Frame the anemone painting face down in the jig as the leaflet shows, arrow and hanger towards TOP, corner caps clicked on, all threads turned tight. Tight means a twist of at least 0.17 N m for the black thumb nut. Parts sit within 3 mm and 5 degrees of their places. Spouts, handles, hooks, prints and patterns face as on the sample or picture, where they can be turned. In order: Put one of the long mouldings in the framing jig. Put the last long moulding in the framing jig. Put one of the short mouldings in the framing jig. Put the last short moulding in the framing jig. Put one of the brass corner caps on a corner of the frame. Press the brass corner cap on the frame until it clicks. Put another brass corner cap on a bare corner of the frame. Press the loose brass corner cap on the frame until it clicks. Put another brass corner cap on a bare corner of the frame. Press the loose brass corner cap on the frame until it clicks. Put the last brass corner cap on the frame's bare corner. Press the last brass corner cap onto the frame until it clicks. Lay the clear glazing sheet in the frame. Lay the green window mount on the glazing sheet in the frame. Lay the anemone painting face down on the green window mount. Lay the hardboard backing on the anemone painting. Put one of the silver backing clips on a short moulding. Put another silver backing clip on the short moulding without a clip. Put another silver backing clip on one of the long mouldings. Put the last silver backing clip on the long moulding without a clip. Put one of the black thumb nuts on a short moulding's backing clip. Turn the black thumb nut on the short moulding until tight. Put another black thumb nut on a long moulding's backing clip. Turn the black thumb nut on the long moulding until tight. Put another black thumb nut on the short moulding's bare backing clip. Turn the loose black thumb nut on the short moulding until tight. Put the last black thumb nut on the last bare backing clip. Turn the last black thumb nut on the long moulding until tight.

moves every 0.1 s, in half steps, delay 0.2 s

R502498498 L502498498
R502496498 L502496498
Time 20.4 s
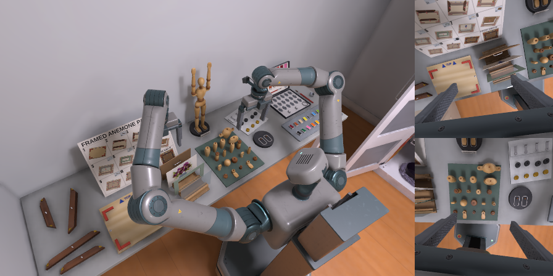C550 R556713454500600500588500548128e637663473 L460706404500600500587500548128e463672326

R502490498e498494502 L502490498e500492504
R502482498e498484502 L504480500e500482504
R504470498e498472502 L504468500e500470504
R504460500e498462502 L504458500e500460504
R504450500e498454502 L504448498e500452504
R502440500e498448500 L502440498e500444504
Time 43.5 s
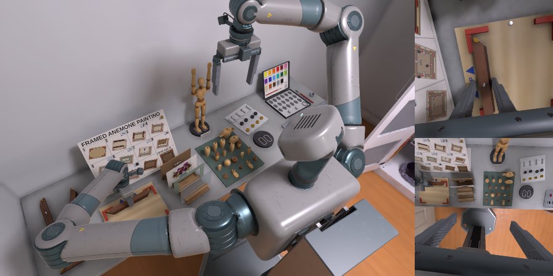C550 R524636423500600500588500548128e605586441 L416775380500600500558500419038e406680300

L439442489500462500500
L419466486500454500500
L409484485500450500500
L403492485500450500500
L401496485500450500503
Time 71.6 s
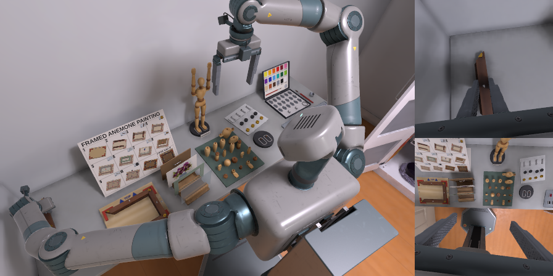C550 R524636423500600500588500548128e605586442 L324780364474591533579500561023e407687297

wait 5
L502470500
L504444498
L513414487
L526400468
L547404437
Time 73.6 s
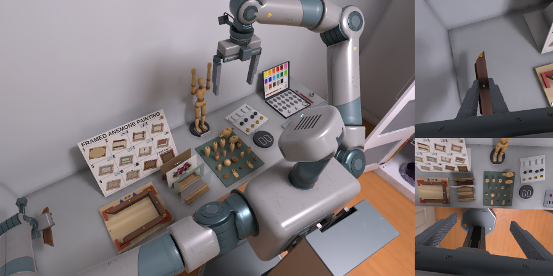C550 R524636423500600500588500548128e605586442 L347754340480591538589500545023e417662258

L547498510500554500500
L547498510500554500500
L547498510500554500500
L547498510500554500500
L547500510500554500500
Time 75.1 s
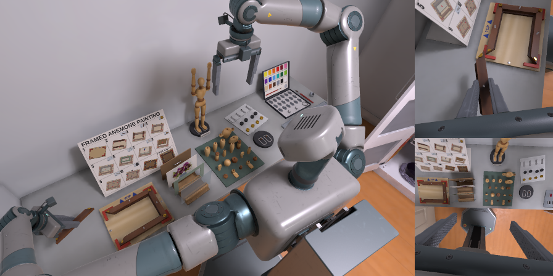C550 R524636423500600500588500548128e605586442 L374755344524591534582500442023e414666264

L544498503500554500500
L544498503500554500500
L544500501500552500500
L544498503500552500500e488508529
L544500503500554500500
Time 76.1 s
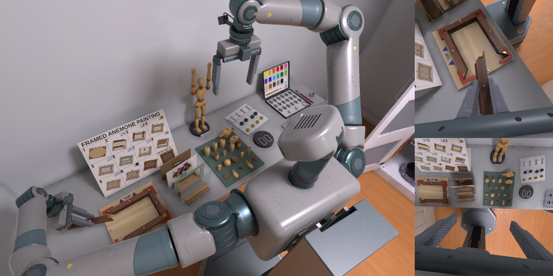C550 R524636423501600500588500548128e605586442 L390756346541591510522500403023e411670274

L536506503500552500500
L534512501500552500500
L530518500500554500500
L530522500500554500500
L528524500498554500500
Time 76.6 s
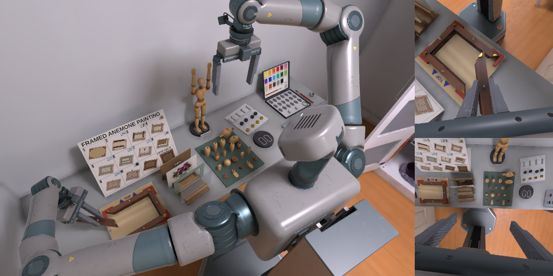C550 R524636423500600500588500548128e605586442 L397757347542591495487500401023e409673279

L526526498500554500500e493514536
L526526500500552500500e493512536
L524526500500552500500
L524526502500552502500
L524526500500554500500
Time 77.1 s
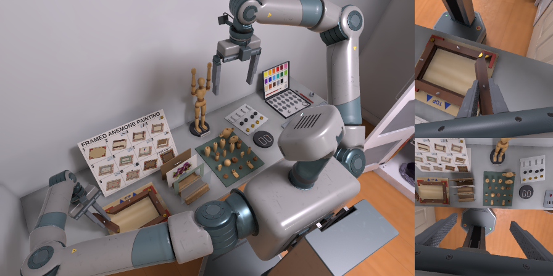C550 R524636423500600500588500548128e605586442 L402763347537591480452500412023e408676285

L522526502500552500500
L520524501500550500500
L514516501500534500500
L510508501500520500500
hold
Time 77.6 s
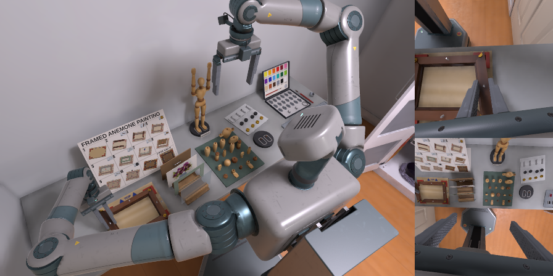C550 R524636423500600500588500548128e605586442 L406768347528591468424500434023e407679291

hold
hold
L498512500502500502500
L496526502
L498530502502502502500
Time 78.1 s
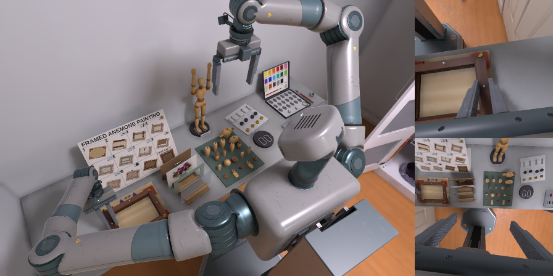C550 R524636423500600500588500548128e605586442 L407770348525590466419500441023e407680292

L502522502
L508510507
L511502509
hold
L510500507502500502500
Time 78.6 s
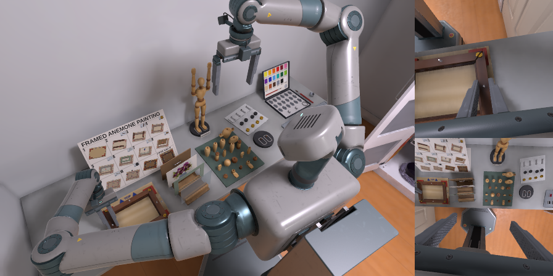C550 R523636423500600500588500548128e605586442 L406774348524591466419500442023e407681293

L508502505508502503500
L506506502510502505500
L506506502508502503500
L506508500504502500500
L504510502498500496500
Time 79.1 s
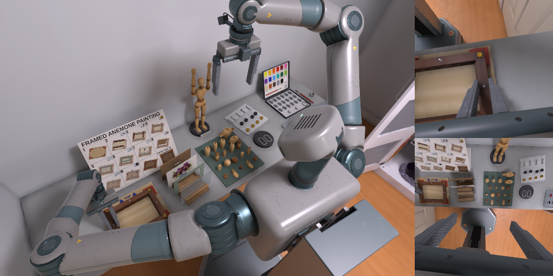C550 R524636423500600500588500548128e605586442 L407775348522592468419499441023e407681292

L504510502494502494500
L502510504
L500508504
hold
hold
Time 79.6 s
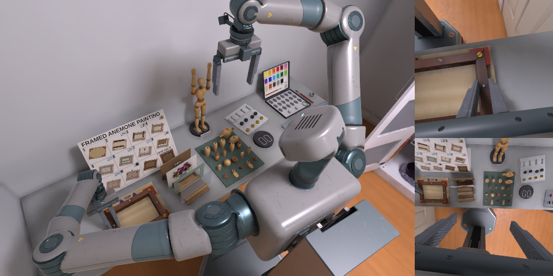C550 R524636423500600500588500548128e605586442 L407776348524591466419499442023e407682294

hold
hold
L498498502
L498490502
L498480502502500500500
L496470500
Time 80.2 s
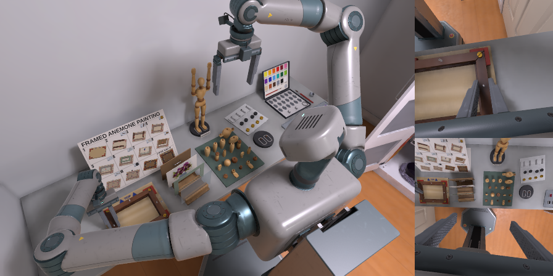C550 R524636423500600500588500548128e604586442 L407776348525590465419500442023e407683295

L494460500
L494460496
L498470496
L500482496
hold
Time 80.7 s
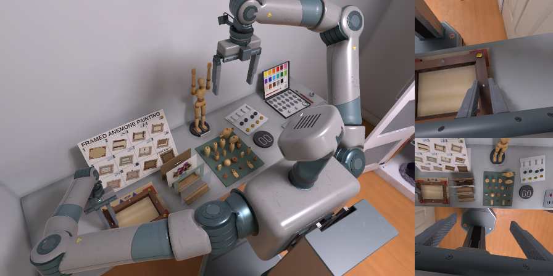C550 R524636423500600500588500548128e605586442 L406771348524591466419500442023e407681293

hold
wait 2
L504512498496500498500
L506526496492502495500
L508528497492502493500
L508522501494502496500
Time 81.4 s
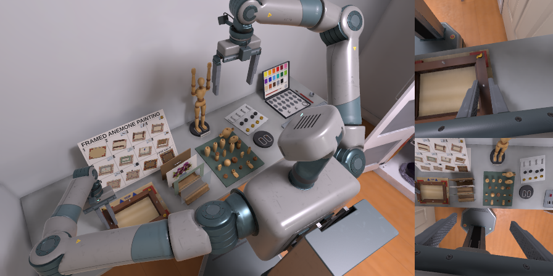C550 R524636423500600500588500548128e605586442 L406770348525591466419500442023e407680292

L510508505
L512502507
L510500507500500502500
L508500505502500502500
L506504502506500504500e498490498
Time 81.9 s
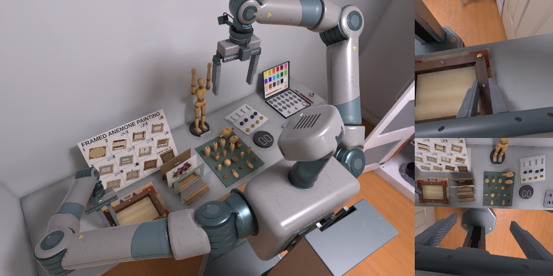C550 R524636423501600500588500548128e605586442 L407774348527588462418500442023e407683296

L506506500510500505500e499488490
L506506500
L504506498502500500500
L504506500496502496500
L502508500492502493500
